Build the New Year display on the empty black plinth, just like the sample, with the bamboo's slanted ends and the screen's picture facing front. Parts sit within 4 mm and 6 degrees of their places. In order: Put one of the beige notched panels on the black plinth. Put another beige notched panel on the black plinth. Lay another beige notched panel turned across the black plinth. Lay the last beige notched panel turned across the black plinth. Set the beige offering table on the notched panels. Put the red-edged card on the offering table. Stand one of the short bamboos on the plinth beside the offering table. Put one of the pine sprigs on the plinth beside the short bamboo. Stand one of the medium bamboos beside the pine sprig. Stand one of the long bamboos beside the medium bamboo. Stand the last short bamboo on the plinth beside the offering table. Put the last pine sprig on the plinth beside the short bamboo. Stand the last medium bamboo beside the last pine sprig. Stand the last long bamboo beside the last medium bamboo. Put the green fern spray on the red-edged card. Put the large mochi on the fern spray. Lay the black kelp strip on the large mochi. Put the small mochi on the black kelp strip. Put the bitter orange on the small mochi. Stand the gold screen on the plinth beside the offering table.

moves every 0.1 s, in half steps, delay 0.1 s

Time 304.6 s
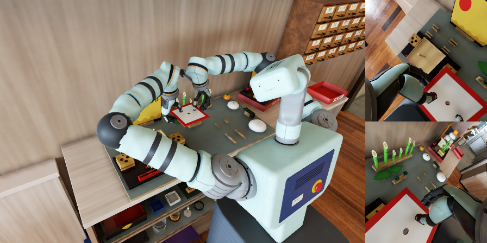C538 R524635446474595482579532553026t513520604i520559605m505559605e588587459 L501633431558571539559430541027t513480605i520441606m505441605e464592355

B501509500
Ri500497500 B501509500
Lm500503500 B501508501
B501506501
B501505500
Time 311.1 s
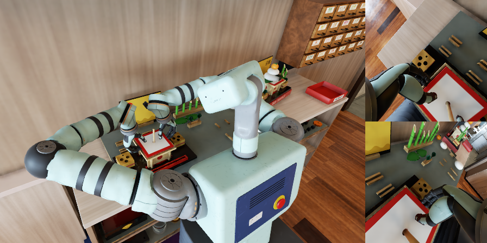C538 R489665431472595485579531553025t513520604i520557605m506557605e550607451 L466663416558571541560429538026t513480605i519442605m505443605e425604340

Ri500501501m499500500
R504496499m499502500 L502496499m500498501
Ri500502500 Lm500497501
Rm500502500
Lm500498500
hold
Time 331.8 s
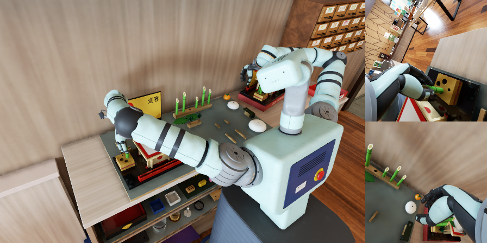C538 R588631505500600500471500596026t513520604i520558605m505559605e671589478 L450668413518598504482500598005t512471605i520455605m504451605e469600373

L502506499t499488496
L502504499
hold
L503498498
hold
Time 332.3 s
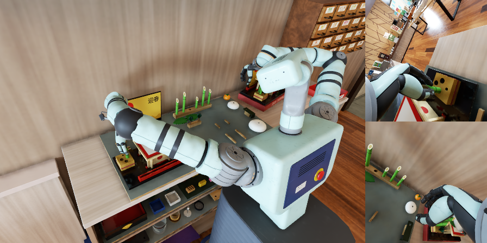C538 R588631505500600500471500596026t513520604i520558605m505559605e671589478 L449670413518598504482500598005t512471604i520455605m504451605e469601374

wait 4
L501498497
hold
hold
hold
Lt500494498m500505498
Lt500501500i500501500m500501500
Li500499500m500499500
Lt500501500i500498500m500498500
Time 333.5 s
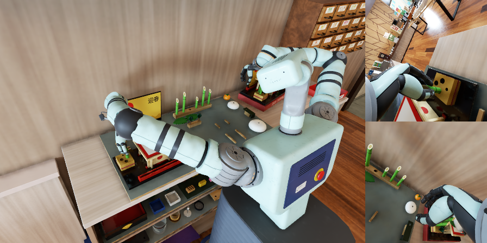C538 R589631505500600500471500596026t513520604i520558605m505559605e671589478 L449670413518598504482500598007t512472605i520455605m504451606e469601374

Lt500501500i500497500m500497500
Lt500503500i500496500m500497500
Lt500506500i500491501m500494500
Lt501505500m501495500
Lt501503500
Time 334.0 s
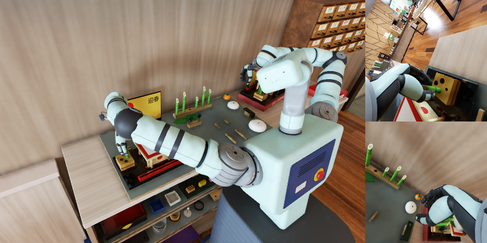C538 R588631505501600500471500596026t513520604i520558605m505559605e671589478 L449670413518598504482500598017t512476605i520448605m504445606e469601374

Li500497500
hold
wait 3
L502474499
L502450499t500502500i500498500m500498500
L506440501500502500500t500504500i500495500m500496500
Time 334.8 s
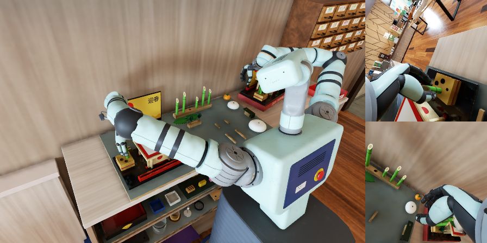C538 R588631506501600500471500596026t513520604i520558605m505559605e671589478 L449668413518598504482500598023t512478605i520443605m505443606e469600373

L511438505500506500500i500496500
L522446519500512500500
L537458537498520501500
L563474564498536504500
L583488584499552506500
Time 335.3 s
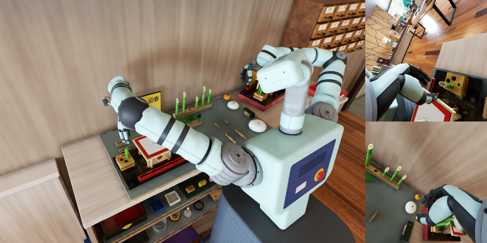C538 R588631505501600500471500596026t513520604i520558605m505559605e671589478 L454654418518598502492500600030t512482605i520439605m505439606e473591376

L591500591502564506500
L590506591503574505500
L588508588504578507500
L585508583506578506500
L584508581506578506500
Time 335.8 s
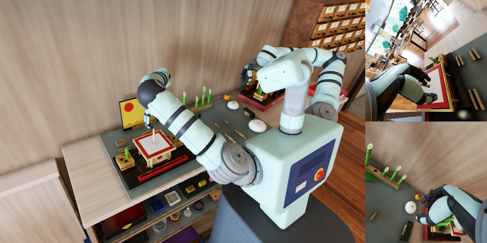C538 R589631506501600500471500596026t513520604i520558605m505559605e671589478 L478654442509599494552500585030t512482605i520439605m505439606e484587395

L581510580508578504500
L583510584508578502500
L585510587508576502500e539518551
L588512590508572502500
L587516589509564499500
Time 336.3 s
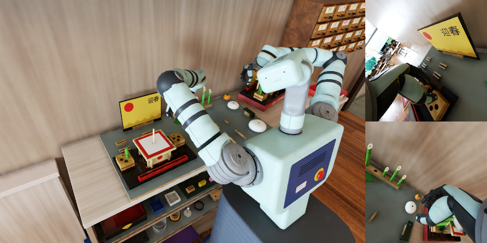C538 R589631506500600500471500596026t513520604i520558605m505559605e671589478 L502658465501600495596501527030t512482605i520439605m505439606e497588409

L575526575509550499500
L558536557506534498500
L532536534503520498500
L511532512504510499500
L501520502
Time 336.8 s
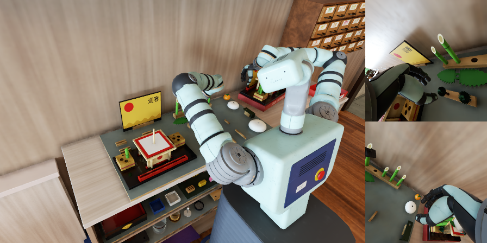C538 R589631506500600500471500596026t513520604i520558605m505559605e671589478 L521666484500600498599500485030t512482605i520439605m505439606e508595420

hold
L498498497502500499500
hold
hold
hold
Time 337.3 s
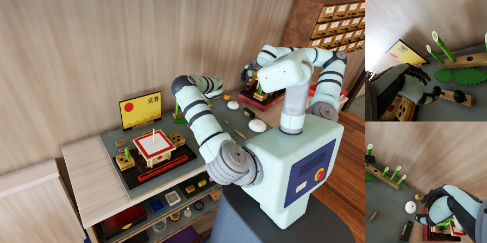C538 R589631506500600500471500596026t513520604i520558605m505559605e671589478 L521669484500600500599500483030t512482605i520439605m505439606e507597421

hold
hold
L498496497
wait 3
L499512496
L498528494
L499540496500502500500
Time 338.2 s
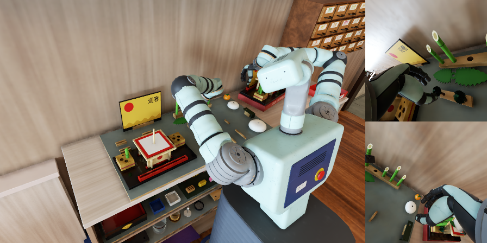C538 R589631506500600500471500596026t513520604i520558605m505559605e671589478 L521670484500600500599500484030t512482605i520439605m505439606e507598421

L499544496
L498534497
L499520498
L501508497
hold
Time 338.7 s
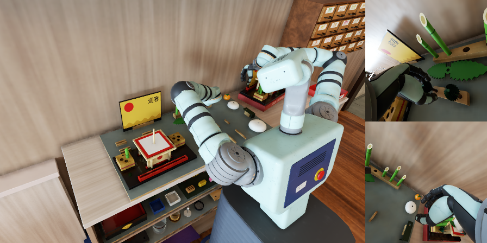C538 R589631506500600500471500596026t513520604i520558605m505559605e671589478 L520680484500600500598500483030t512482605i520439605m505439606e507604423

L499498496
Lt500495500i500503500m500504500
Lt500493500i500505500m500506500
Li500505500
Lt500494500i500505500m500506500
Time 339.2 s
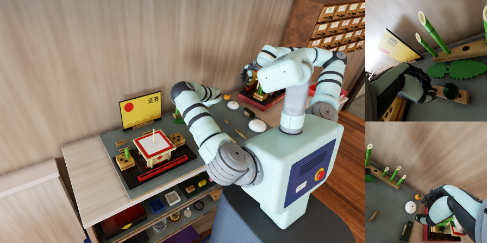C538 R589631506500600500471500596026t513520604i520558605m505559605e671589478 L520681484500600500598500483022t512478605i520442605m505443606e507604423

Lt500495500i500505500m500506500
Lt500495500i500505500m500506500
Lt500495500i500505500m500506500
Lt500495500i500506500m500506500
Lt500495500i500506500m500506500
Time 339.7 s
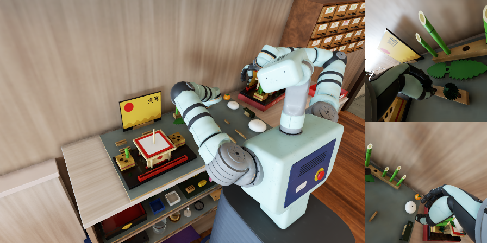C538 R589631506500600500471500596026t513520604i520558605m505559605e671589478 L520681484500600500598500483008t513470605i520449606m505451606e507604423

Lt500494500i500506500m500506500
L501494497t500496500i500505500m500504499
L501486497t501495498i499503499m500502498
L501476497t502490496i498506497m500502498
L498470497
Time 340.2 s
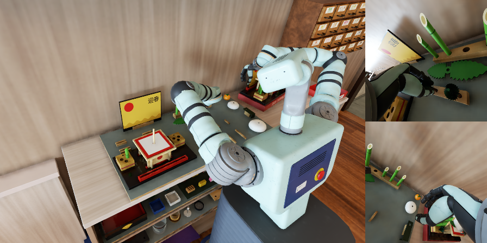C538 R589631506500600500471500596026t513520604i520558605m505559605e671589478 L520679484500600500599500483001t512468605i521453607m505457605e507604423

L498472497t502489497i499507498m500503499
L501482497t501493498i499505499
Li499506498
L499496498
hold
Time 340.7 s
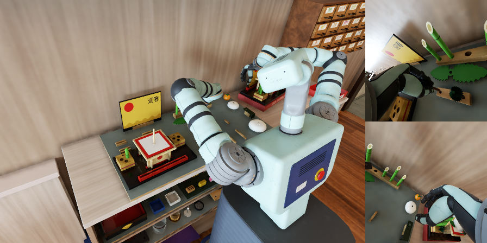C538 R589631506500600500471500596026t513520604i520558605m505559605e671589478 L521675484500600500598500483000t512466604i520454606m505458605e507600422

hold
hold
L497478495500496500500
L489456488500494500500
L473442470498488501500
L452436450498480501500t502492497e467462462
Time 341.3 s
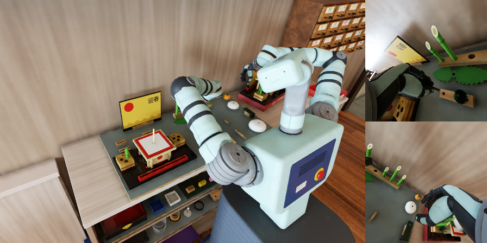C538 R589631506500600500471500596026t513520604i520558605m505559605e671589478 L519671483500600500599500485000t512466604i521454605m505458605e506597420

L432444432498470501500t502491497i498506498e452464448
L417456421498462501500t502490497i498507498e449470443
L411468415497456499500t502491497
L410478414497450499500
L409484412496446501500
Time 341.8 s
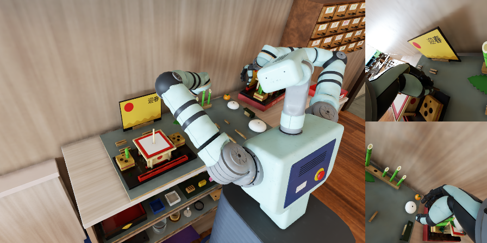C538 R589631506500600500471500596026t513520604i520558605m505559605e671589478 L500658465500600500599500515000t513465604i521454606m505458605e493587406

L408484410496446501500
L408484410496446501500
L410484409496444501500
L408488410496446501500
L409492412497450499500
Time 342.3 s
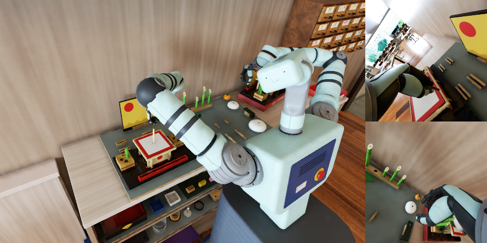C538 R589631506500600500471500596026t513520604i520558605m505559605e671589478 L474654442502600498579500562000t513465604i521454606m505458605e482585388

L412502412497454499500
L415512417497460499500
L430524432498470501500
L448536448498480501500
L468542464498486501500
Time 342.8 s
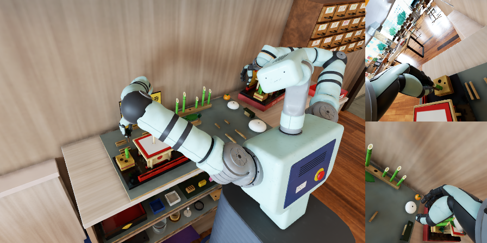C538 R588631505500600500471500596026t513520604i520558605m505559605e671589478 L451656421504600498549500587000t513465604i521454606m505458605e474588374

L484542480498492501500
L493538490498494501500
L499530496
L501516497
L502504499
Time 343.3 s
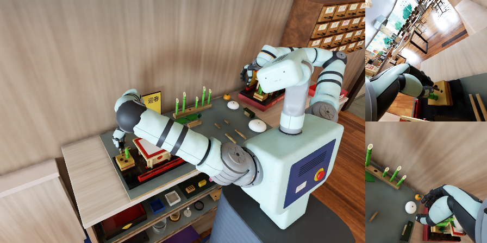C538 R588631506500600500471500596026t513520604i520558605m505559605e671589478 L445668416504600496541502591000t513465604i521454606m505458605e471594373

L502498499t503491497i498508497m500501500
hold
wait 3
L504498499
hold
hold
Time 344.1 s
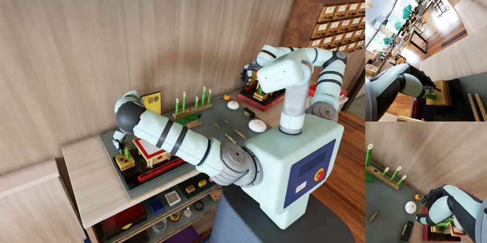C538 R588631505500600500471500596026t513520604i520558605m505559605e671589478 L446669416504600496542502591000t513465604i521455606m505458605e471595373

L502496499
hold
hold
L503498501
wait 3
L502500499
L502502499
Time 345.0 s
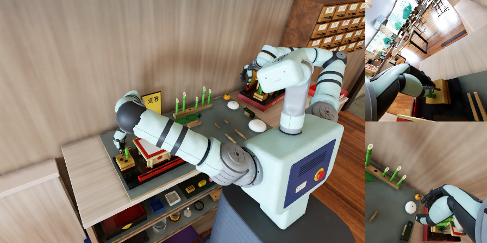C538 R588631506500600500471500596026t513520604i520558605m505559605e671589478 L446669417504600496542502591000t513465604i521455606m505458605e471595374

L502504499
L502506499
L501508497501500502500
L501508497
L502506499
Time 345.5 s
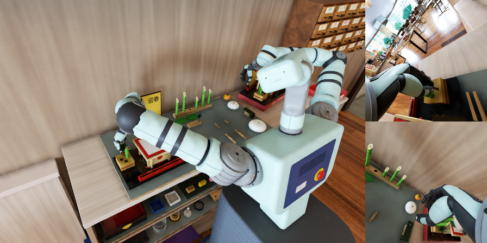C538 R588631506500600500471500596026t513520604i520558605m505559605e671589478 L446671417503600497542502591000t513465604i521454606m505458605e471596374

L502506499
L502508499
L502508499
L501506497
L502506496
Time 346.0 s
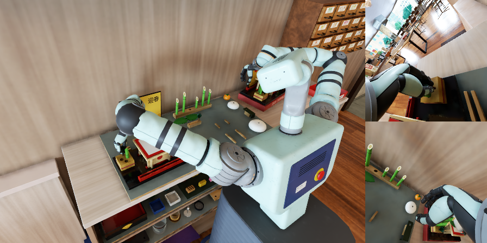C538 R588631505500600500471500596026t513520604i520558605m505559605e671589478 L446674417503600497542502591000t513465604i521454606m505458605e470598375

L503508498
L502506499502500499500
L502502499
hold
L502498499
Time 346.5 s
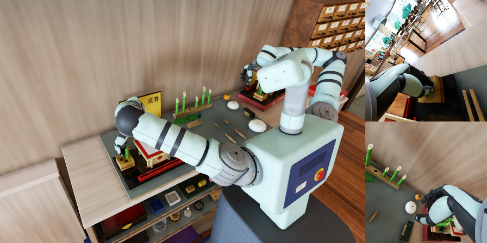C538 R588631505500600500471500596026t513520604i520558605m505559605e671589478 L446677417504600497542501591000t513465604i521454606m505458605e470599375

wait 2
Lt502493498i498506498
Lt501498499i499502499m500501500
Lt500501500i500499500m500499500
Lt500501500i500499500m500498500
Lt500502500i500498500m500497500
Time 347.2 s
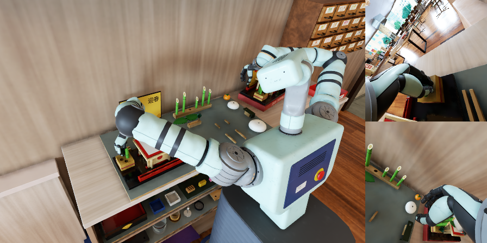C538 R588631505500600500471500596026t513520604i520558605m505559605e671589478 L446677417504600497542501591000t513466604i521453606m505458606e470599375

Lt500502500i500498500m500497500
Lt500506500i500495500m500492500
Lt500511500i500489499m500485499
Lt500513500i499486499m500482499
Li499491499m500489500
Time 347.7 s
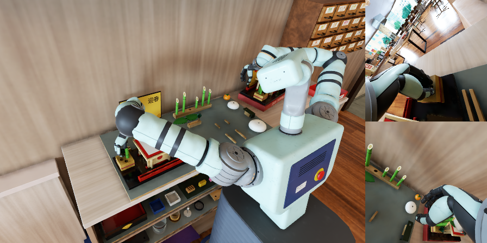C538 R588631505500600500471500596026t513520604i520558605m505559605e671589478 L446677417504600497542501591011t513472604i521448606m505450605e470599375

Li499497500m500496501
hold
L501492497
L501474497m500501500
L502454499t500497500i500502500m500503500
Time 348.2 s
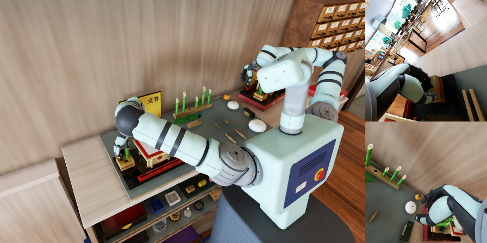C538 R588631506500600500471500596026t513520604i520558605m505559605e671589478 L446676417504600497542501591030t513481604i520440605m505439606e470599375

L504436499500504500500i500501500m500502499
L507428503498506501500t500493499i500502500m500503499
L512432514498512501500t500501500i501500500m500501500
L519440528500520500500t500497500i500502500m500502500
L534444554500534500500t500501500
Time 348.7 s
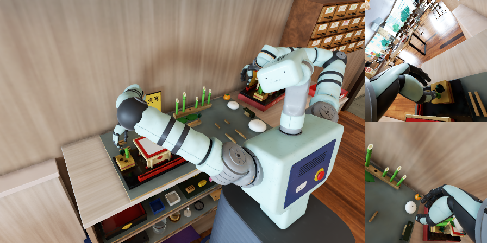C538 R589631505500600500471500596026t513520604i520558605m505559605e671589478 L447660418503600497547501588023t513477604i520442605m505442605e473590373

L549446580501548502500t500498500i500501500m500501500
L561456597501562502500t500494498i500503499m500503499e526482550
L567470602501572502500t500501500i500501500m500500501
L564482599502576499500
L559488595502576499500m500499500
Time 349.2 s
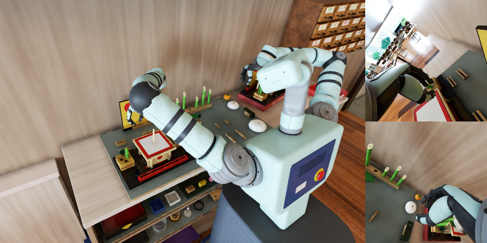C538 R589631506500600500471500596026t513520604i520558605m505559605e671589478 L461648440500600496584502555017t513474603i520444605m505445605e480583383

L557492592504578499500
L559492591504578499500
L557492592503578498500
L558494593503578498500
L561494597503578498500
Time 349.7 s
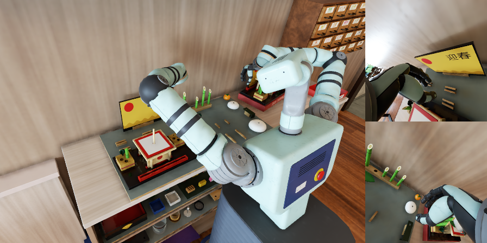C538 R589631506500600500471500596026t513520604i520558605m505559605e671589478 L478646467499600497599501484022t513478604i520444605m505444605e485584393

L562492603503576498500
L563498604505570497500
L562508603505564497500
L553524585503548498500
L538538564503532498500
